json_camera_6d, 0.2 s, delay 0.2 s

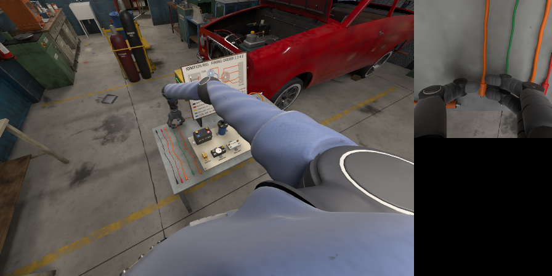R -267 -105 1220, -6 63 78, -89 32 -33, 7, tips 0 -16 159, 15 12 160, -15 15 159. Base. Camera 1724, 0 -61 -79
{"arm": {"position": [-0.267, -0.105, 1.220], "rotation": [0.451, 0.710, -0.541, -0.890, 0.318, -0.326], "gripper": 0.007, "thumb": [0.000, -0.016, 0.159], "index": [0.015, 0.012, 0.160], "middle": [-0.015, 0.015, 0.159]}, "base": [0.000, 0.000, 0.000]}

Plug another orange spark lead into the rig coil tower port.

{"arm": {"position": [-0.274, -0.130, 1.167], "rotation": [0.259, 0.755, -0.602, -0.963, 0.157, -0.217], "gripper": 0.000, "thumb": [0.000, -0.013, 0.157], "index": [0.015, 0.010, 0.159], "middle": [-0.015, 0.013, 0.159]}, "base": [0.000, 0.000, 0.000]}
